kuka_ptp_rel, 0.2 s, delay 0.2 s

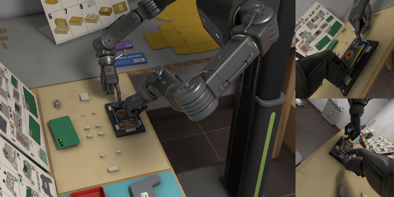R joints 29 43 -50 95 88 -56 -59, 443 -121 19, 1 15 -99, 10 98 15, 0, tips 28 66 80, 24 91 102, 5 34 54, -8 32 50, -18 32 46. L joints 71 32 -114 119 17 -65 92, 411 37 33, 0 0 -100, -94 35 -1, 0, tips 18 -37 67, 15 -40 105, 5 -37 63, -9 -33 56, -19 -32 50. Torso joints 816. Base. Camera 749 1248 1084, -24 -75 -61, -95 31 0

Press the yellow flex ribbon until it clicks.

R: PTP_REL {A1 -0.08, A2 0.05, A3 0.01, A4 0.04, A5 0.01, A6 0.07, A7 -0.06}
L: PTP_REL {A1 0.89, A2 -0.16, A3 0.08, A4 0.32, A5 0.93, A6 -0.21, A7 -0.07}
L: SET_index({index_x -0.2, index_y -1.0, index_z -0.3})
